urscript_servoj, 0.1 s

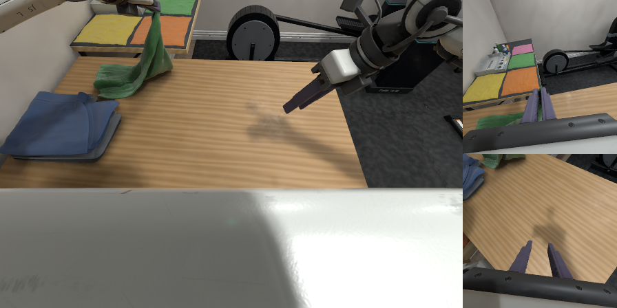R joints 73 58 -66 118 -92 79 31, 449 -168 983, 20 35 -91, 47 -85 -23, 41. L joints 89 41 -85 82 -131 50 49, 750 227 1073, 83 -8 -55, -10 -99 0, 8. Torso joints 375. Base. Head 0 63. Camera 133 0 1324, 45 0 -89, 0 -100 0
servoj([1.2735, 1.0153, -1.1489, 2.0570, -1.6099, 1.3753, 0.5432]) # right
rq_move(172) # right
servoj([1.5476, 0.7197, -1.4875, 1.4380, -2.2847, 0.8688, 0.8560]) # left
rq_move(239) # left
set_torso([0.375])
set_base([0.000, 0.000, 0.0000])
set_head([-0.0005, 1.0993])

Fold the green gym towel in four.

servoj([1.2593, 1.0479, -1.1301, 2.0496, -1.5941, 1.3412, 0.3668]) # right
servoj([1.5890, 0.7048, -1.4649, 1.4914, -2.2769, 0.9402, 0.8742]) # left
rq_move(242) # left
set_head([-0.0005, 1.0980])
